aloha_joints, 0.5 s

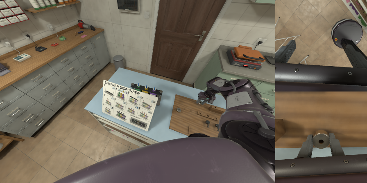R joints 62 59 -127 28 -38 40 -60, 369 -697 30, 0 0 -100, 58 81 0, 34. L joints 16 137 -17 112 -76 43 103, 326 482 458, 0 0 -100, 0 -100 0, 110. Torso joints 908. Base. Head -17 52. Camera 126 -24 752, 59 -18 -79, -30 -95 0
[0.288, 2.390, -0.296, 1.947, -1.318, 0.750, 1.798, 1.00, 1.090, 1.031, -2.216, 0.494, -0.655, 0.692, -1.048, 0.31, 0.908, 0.000, 0.000, 0.000, -0.304, 0.906]

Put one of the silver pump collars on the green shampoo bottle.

[0.288, 2.390, -0.296, 1.947, -1.318, 0.750, 1.798, 1.00, 1.272, 1.156, -2.175, 0.657, -0.847, 0.565, -1.193, 0.00, 0.908, 0.000, 0.000, 0.000, -0.301, 0.906]
